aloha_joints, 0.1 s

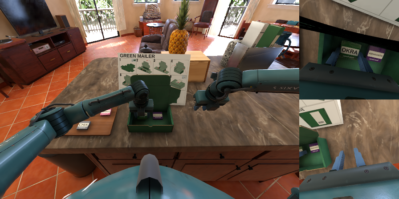R joints 113 54 -124 119 -104 62 -113, 463 -235 128, 34 0 -94, 1 -100 0, 30. L joints 62 17 -74 88 54 -92 65, 496 39 30, 17 1 -99, 1 -100 0, 54. Torso joints 497. Base. Head 0 43. Camera 112 0 510, 73 0 -68, 0 -100 0
[1.084, 0.301, -1.290, 1.530, 0.943, -1.597, 1.140, 0.49, 1.981, 0.950, -2.159, 2.079, -1.816, 1.084, -1.972, 0.27, 0.497, 0.000, 0.000, 0.000, -0.001, 0.752]

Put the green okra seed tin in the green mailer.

[1.066, 0.302, -1.298, 1.517, 0.926, -1.571, 1.132, 0.47, 1.980, 0.950, -2.159, 2.079, -1.816, 1.084, -1.972, 0.27, 0.497, 0.000, 0.000, 0.000, 0.001, 0.751]
